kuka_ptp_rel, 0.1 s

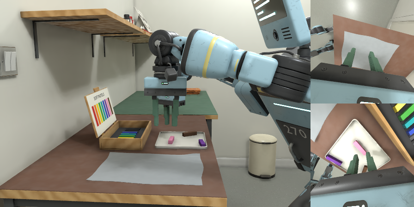R joints -6 117 47 114 108 -84 10, 464 -354 885, 1 -1 -100, 53 -85 1, 23. L joints 142 -5 -83 42 96 -105 -68, 622 -7 975, 1 0 -100, 90 -44 1, 40. Torso joints 266. Base. Camera 912 721 1152, -33 -93 -16, -94 34 -2

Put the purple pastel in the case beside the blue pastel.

R: PTP_REL {A1 0.34, A2 0.52, A3 1.21, A4 4.94, A5 0.57, A6 0.71, A7 -3.29}
R: GRIP(26.4)
L: PTP_REL {A1 0.00, A2 0.04, A3 0.01, A4 0.08, A5 0.01, A6 0.00, A7 0.03}
